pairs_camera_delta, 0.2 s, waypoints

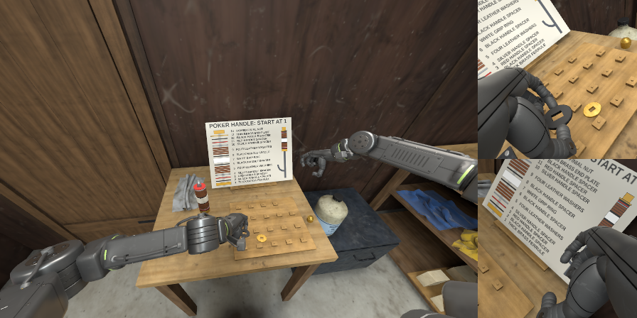R 264 46 612, -31 83 47, -45 -56 69, 26, tips 13 13 90, 13 66 91, 5 37 62, -9 34 56, -18 33 50. L 20 244 515, 35 78 52, -28 62 -74, 11, tips 15 -22 90, 15 -56 91, 6 -36 54, -9 -33 49, -18 -33 44. Base. Camera 621, 0 -78 -62

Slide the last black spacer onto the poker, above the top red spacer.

R: position x=+0 y=+0 z=+0 grip=+1 index index_x=+0 index_y=+0 index_z=+0 middle middle_x=+0 middle_y=-1 middle_z=+0 little little_x=+0 little_y=+0 little_z=+1 | L: position x=+1 y=-57 z=-46 rotation rx=-0.1 ry=-3.2 rz=-2.5 grip=-11 thumb thumb_x=+0 thumb_y=-4 thumb_z=-2 index index_x=+1 index_y=+6 index_z=-2 middle middle_x=+0 middle_y=-1 middle_z=-1 ring ring_x=+0 ring_y=-1 ring_z=-1 little little_x=+0 little_y=-1 little_z=-1 | base forward=+0 left=+0 turn_left=+0.0
